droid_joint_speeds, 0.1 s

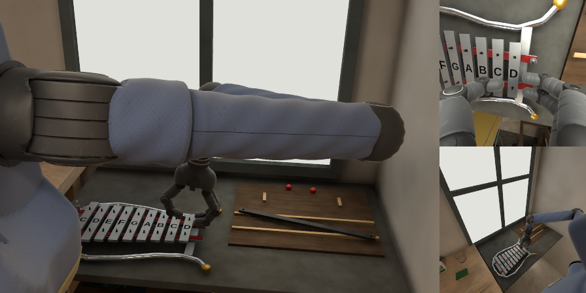R joints 70 62 -83 123 -78 -9 -124, 578 -306 72, 0 16 -99, 3 -99 -16, 32, tips 0 -27 158, 15 26 161, -15 29 161. Torso joints 756. Base. Camera -581 -537 827, 90 11 -41, 13 -99 2

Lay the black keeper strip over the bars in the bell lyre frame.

[0.64, -0.18, -0.67, 0.09, -0.09, 0.03, 0.38, 0.80, 0.000, 0.000, 0.000, 0.000, 0.000, 0.000, 0.000, 0.000, 0.000, 0.000, 0.000, 0.000, -0.01]
